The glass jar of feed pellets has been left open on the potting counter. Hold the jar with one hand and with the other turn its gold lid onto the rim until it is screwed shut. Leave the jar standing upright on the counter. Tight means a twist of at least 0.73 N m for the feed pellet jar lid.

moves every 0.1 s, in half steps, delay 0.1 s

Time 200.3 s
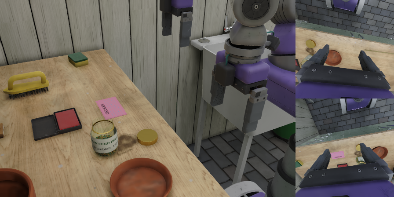C531 R520572450500600500541500409094e578479483 L544585370500600500541500409094e605484364

hold
R499502497500492500500 L497500501504494500500
R496504494500482500500 L492502503512486499500
R492508485500472500500 L485506504520480497500
R487512478500466500500 L479510505522476496500
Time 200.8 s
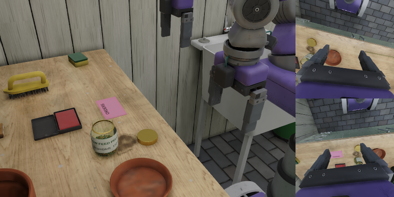C531 R520572449500600500549500413094e577479483 L542585371501600506547505412094e605485363

R483516471500462500500 L470512505524472497500
R480520468500462500500 L465512507526470497500
R481522466500462500500 L463512506527472496500
R482524464500462500500 L462514505527472496500
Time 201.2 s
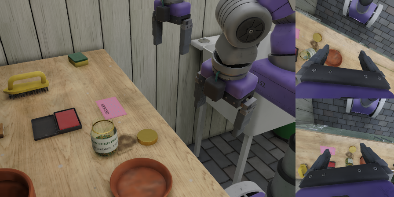C531 R516576443500600500572500430094e571482480 L536588372500597524565518426094e600490358

R480524465500462500500 L462514505526472497500
R481524466500462500488 L463514506524472497500
R481526466499462502500 L463514506524472497500
R480528468499462502500 L461516507526472497500
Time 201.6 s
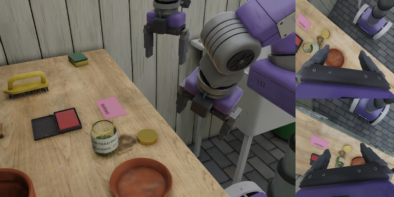C531 R512582435500600500589500454094e563486476 L528591374497591542579528446094e594497353

R480528468500462500500 L462516505526470497500
R483528467500462500500 L462516505526470497500
R484528470500462500500 L463516506526472497500
R483530471500462500500 L463516506524472497500
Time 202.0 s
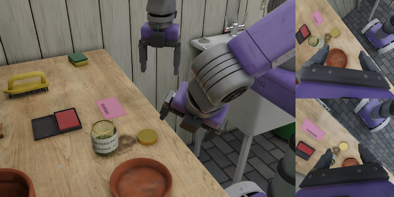C531 R508588428500600500598500482082e556491472 L519594375487581557589534471094e590506347

R483532471500462500500 L462516505524472497500
R483534471499462502500 L461518507526472497500
R485534472499462502500 L463518506526472497500
R487536473500462500500 L466520505526470497500
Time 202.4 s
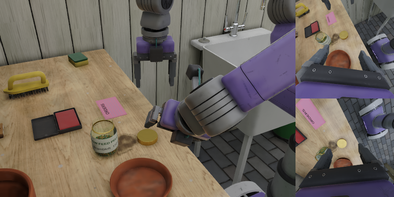C531 R504595422500600500599500511082e549497468 L511598376477569568594534497094e587514343

R487536478500462500500 L465520507524470497500
R488538480500462500500 L465522507524472497500
R488540480500462500500 L465522507526472497500
R489540481500462500500 L468524506526472497500
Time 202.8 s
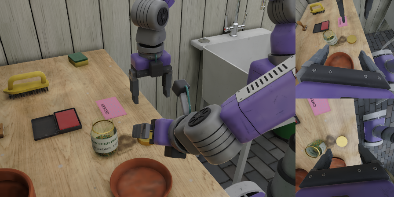C531 R501603417500600500592500539082e544504465 L503603378463557573592530524094e585523338

R493542483499462502500 L470524507526472497500
R494542486499462502500 L471524508525470495500
R494542490500462500500 L474526507525470495500
R495538493500462500500 L477524506526472497500
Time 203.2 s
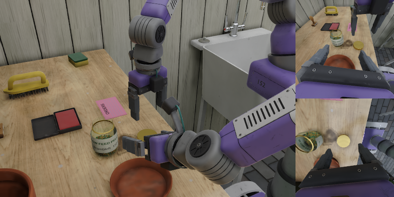C531 R499612413500600500577500564082e539511462 L496608380448544573585520548094e585533334

R496534494500462500500 L480520503526472497500
R498528495500462500500 L485516504524472497500
R498522499498466499500 L489514504521474497500
R500518500498474499500 L490510502519478498500
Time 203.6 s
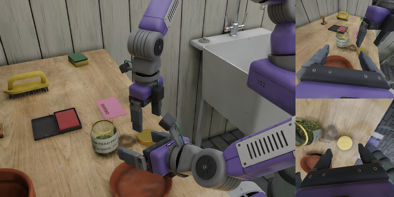C531 R499619412500600500555499583082e536517461 L492612381434532568573506568094e587544329

R500512500499482502500 L493508501512486499500
R501506498499490502500 L497504501507494499500
R500502500500496500500 L500502500503498499500
hold
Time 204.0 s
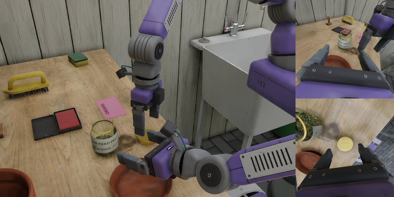C531 R499622412500600500545500589082e535519462 L491613381429527564567500574094e590551326

hold
R500504500
R499516502
R499532502
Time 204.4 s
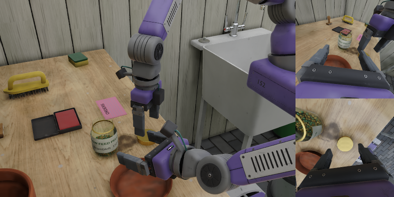C531 R499622412500600500545500589082e535520461 L491614381429528564567500574094e590551326

R499542502
R499544502
R499536502
R500524500500500500460
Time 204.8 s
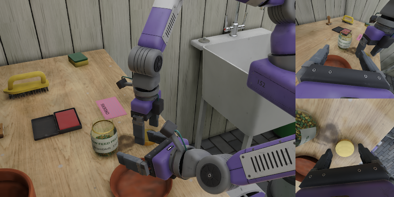C531 R498631412500600500545500589082e533525460 L491614381429528564567500574094e590551326

R500514500500500500460
R500508500500500500460
hold
R500500500500500500460
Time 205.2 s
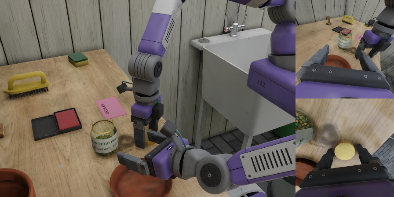C531 R498634412500600500545500589068e532527459 L491614381429528564567500574094e590551326

R500500500500500500460
R500500500500500500490
R500500500500500500490
R500500500500500500490
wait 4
R500476500 L496500503
R498448499e509472513 L493502505
R493422496e512462515 L490504511
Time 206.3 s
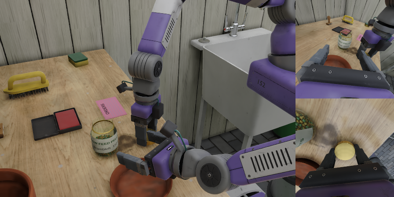C531 R498632413500600500545500589059e532526460 L491614381429528564567500574094e589551326

R487410495e516458513 L489504512
R472406488e513466505 L487502512
R457412483 L487504512
R437430475 L487506512
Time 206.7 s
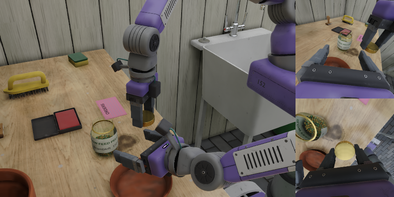C531 R495614411500600500545500589059e536518462 L489614383429528564567500574094e587553328

R422454467 L487506512
R421478467 L486504511
R428496470 L486504511
R443510476 L487504512
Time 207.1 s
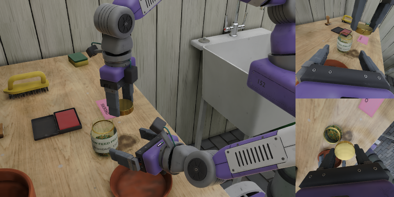C531 R480602405501600500545500589059e534525453 L486615386429528564567500574094e585554331

R459518484 L489504512
R473520491 L490504511
R487518495 L492502507
R495512497 L496502504
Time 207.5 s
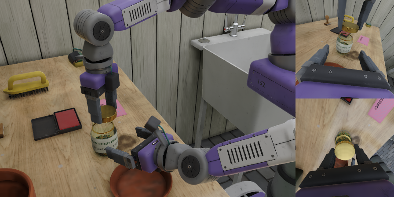C531 R470605401501600500545500589059e533538441 L483616388429528564567500574094e583556334

R496506498
L499500502
hold
hold
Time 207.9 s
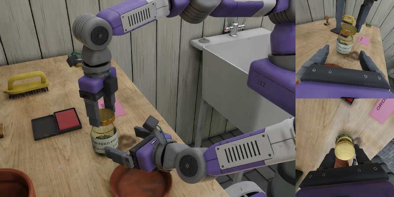C531 R470607401500600500545500589059e533541440 L482617389429528564567500574094e582556334

hold
L487506512
L473514522
L460518534
L455516540
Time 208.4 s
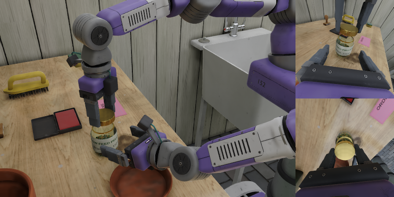C531 R469607401500600500545500589059e533541440 L479619392429528564567500574094e580558338

L457512541500498500500
L460508534
L469504525
L479502519500500500460
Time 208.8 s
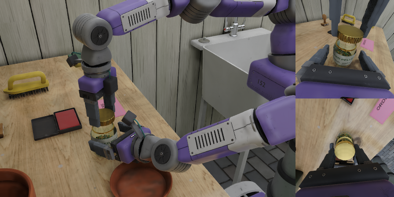C531 R469607401500600500545500589059e533541440 L469621401428528564567500575094e573563349

L488502510500500500460
L494500504500500500460
L497500501
L500500500500500500460
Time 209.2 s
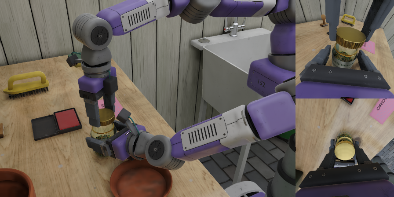C531 R469607401500600500545500589059e533541440 L467621403429528564567500574079e571564354

L500500500499500502460
L500500500500500500490
L500500500500500500490
L500500500500500500490
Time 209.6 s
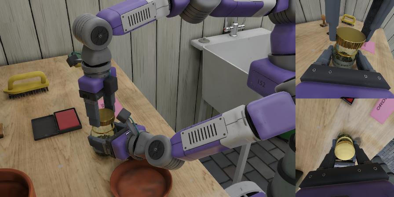C531 R469607401500600500545500589059e533541440 L467621403429528564567500574071e571564354

hold
hold
hold
hold
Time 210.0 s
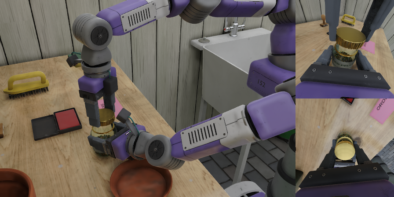C531 R469607401500600500545500589059e533541440 L467621403429528564567500574071e571564354

R499500502
R496502504
R494504504
R497508501
R498508499
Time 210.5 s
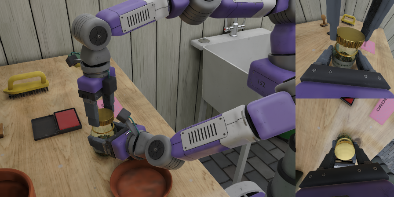C531 R469607401500600500545500589059e533542439 L467621403429528564567500574071e571564354

R500510500
R500510500
R500510500
R500510500
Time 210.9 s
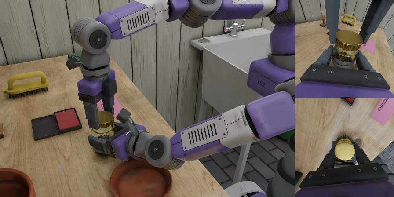C531 R469609401500600500545500589059e533543439 L467621403429528564567500574071e571564354

R500510500
R500510500
R500510500
R500508500
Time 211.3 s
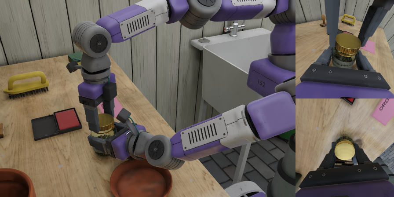C531 R469611401500600500545500589059e533544439 L467621403429528564567500574071e571564354

hold
R500506500
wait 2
R500506500500514500500
R500506500500540500500
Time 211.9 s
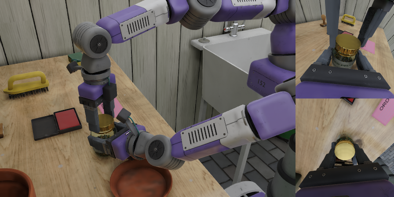C531 R469612401500600500545500589059e533545439 L467621403428528564567500574071e571564354

R500506500500566500500
R500506500500584500500
R500506500500590500500
R500506500500592500500
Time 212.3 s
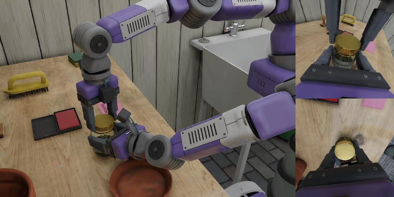C531 R469612401500600500579500562059e533544439 L467621403428528564567500574071e571564354

R500506500500594500500
R498506499500594500500
R498506499500594500500
R498506499500594500500
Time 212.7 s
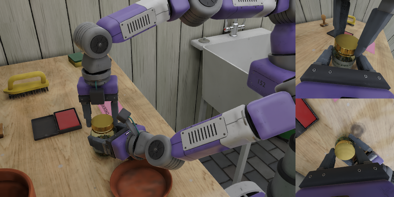C531 R469612401500600500600500498059e533543438 L467621403429528564567500574071e571564354

R498506499500594500500
R498506499500594500500
R498506499500594500500
R497506501500596500500
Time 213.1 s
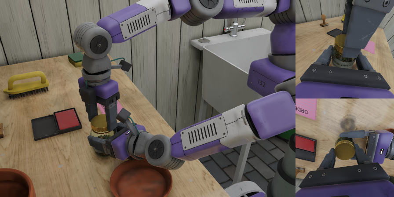C531 R469612401500600500575500434059e533543437 L467621403429528564567499574071e571564355

R497504501500596500500
R497506501500594500500
R497506501500594500500
R497504501500594500500
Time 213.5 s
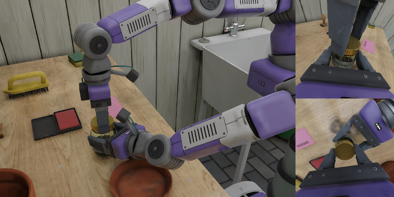C531 R469612401500600500515500401059e534542437 L467621403429528564567499574071e571564355

R497506501500594500500
R497506501500594500500
R497506501500594500500
R496506503500594500500
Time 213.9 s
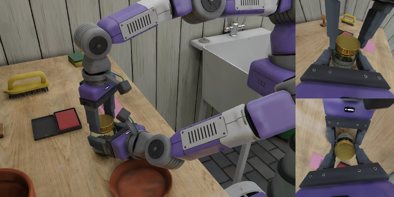C531 R469612401500600500448500415059e534542436 L467621403429528564567500574071e571564355

R496506503500594500500
R496506503500594500500
R498506504502586501500
R498506504502576501500
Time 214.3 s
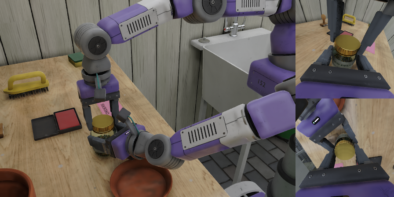C531 R469612401500600500405500468059e535542435 L467621403429528564567500574071e571564355

R499506502500562500500
R499506502500548500500
R499506502500540500500
R499506502500534500500
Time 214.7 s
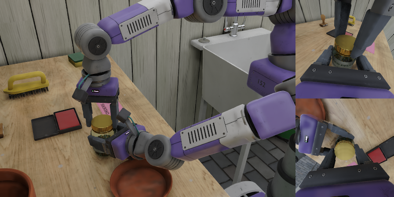C531 R469612401500600500401500513059e535542434 L467621403429528565567500574071e571564355

R497506501500526500500
R497504501500520500500
R497506501499518502500
R500500500500500500500 L500500500500500500500
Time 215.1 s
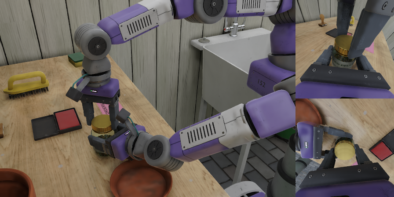C531 R469612401500600500404500528059e535542434 L467621403430528566569500573071e571564355

hold
hold
hold
hold
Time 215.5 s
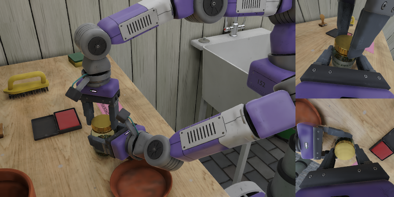C531 R469612401500600500404500528059e535542434 L467621403430528566568499573071e571564355

R500500500500498500525 L500500500500502500523
hold
hold
hold
hold
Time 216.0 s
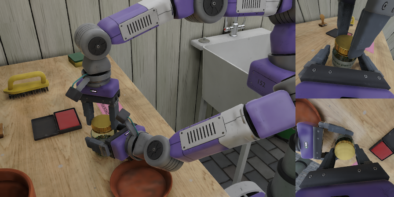C531 R469612401500600500404500528065e535542434 L467621403430528566569500573094e571564355

L500500500500500500500
R500500500500500500510
R500490500 L508498493
R500476500 L521498481
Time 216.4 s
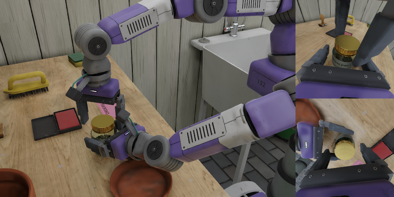C531 R469612401500600500404500528094e535542434 L467621403430528566569500573094e571564355

R504456502 L538494465
R510438503 L551488452
R515428505 L559480445
R521428508 L559476445
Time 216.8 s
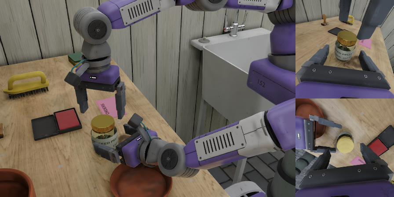C531 R470601402500600500404500527094e536534435 L476619394430528566568500573094e576560344

R525434513 L554470451
R529444514 L547466456
R527456514 L537468467
R521470511 L525474477
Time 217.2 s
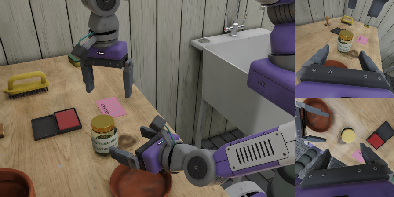C531 R476588404500600500404500527094e540518439 L487612384430528566568500573094e585552331

R512484506 L513486487
hold
hold
L500500500
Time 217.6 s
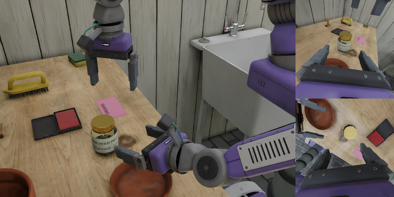C531 R478585405500600500404500527094e542512441 L490610382430528566569500573094e588548327

hold
hold
R500500500
hold
